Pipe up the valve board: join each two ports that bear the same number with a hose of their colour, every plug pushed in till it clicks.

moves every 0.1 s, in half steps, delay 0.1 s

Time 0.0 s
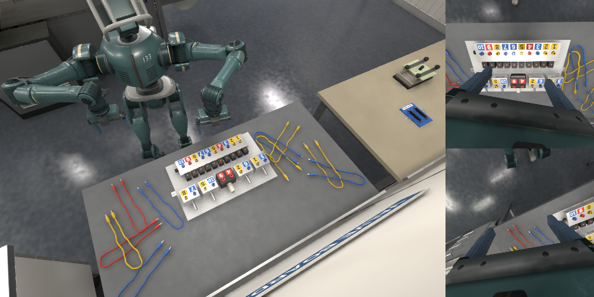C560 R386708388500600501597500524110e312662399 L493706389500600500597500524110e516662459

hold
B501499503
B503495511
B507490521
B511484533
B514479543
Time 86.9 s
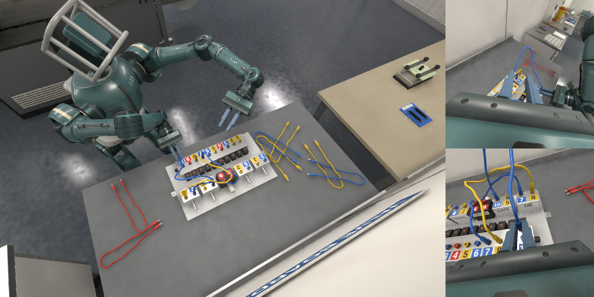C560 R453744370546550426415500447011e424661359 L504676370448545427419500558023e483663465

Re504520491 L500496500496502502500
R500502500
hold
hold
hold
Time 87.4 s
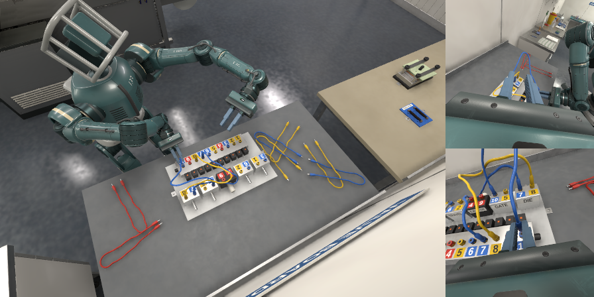C560 R453747370546550427415500447011e426666357 L504675370443540428421500562023e483665462

hold
hold
hold
R503504501498500501500
R505510502496500502500
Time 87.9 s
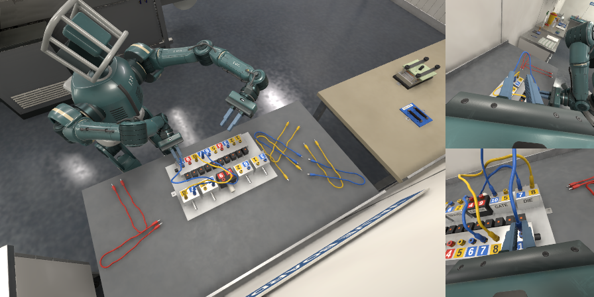C560 R453747370546550427415500447011e426666358 L504675370444541428421500562023e483665462

R505512502
R503514501
R501516502e504518498
R501518502e504526491
R500522500e504530486
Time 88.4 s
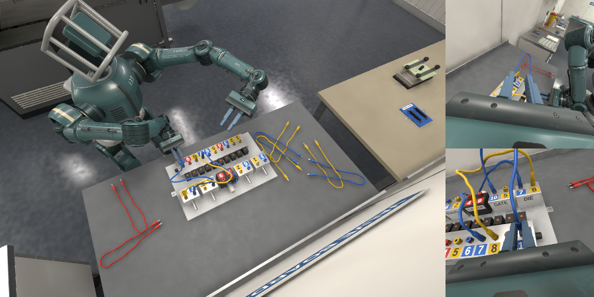C560 R454751370545549426415499447011e427669359 L504675370444541428421500562023e483665462

R500528500503500501500e504532486 L500500500
R500532500504500503500
R500536500507500505500
R502538499
R502538499e500530482
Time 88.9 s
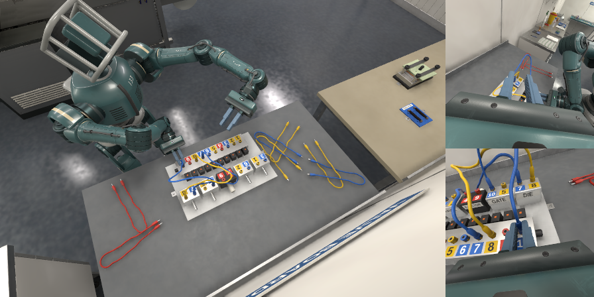C560 R454754370545548425415499448011e428675357 L504675370444541428421500562023e483665462

R502544499e498540476
Re498536479
R500532500
R504502498501500502500 L507504496
hold
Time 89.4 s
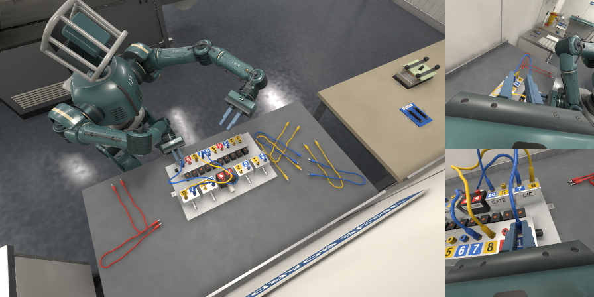C560 R454755370546546424414500448011e428679355 L504675371444541428421500562023e483665462

L502502499
hold
hold
R504504498502500499510
R503506501
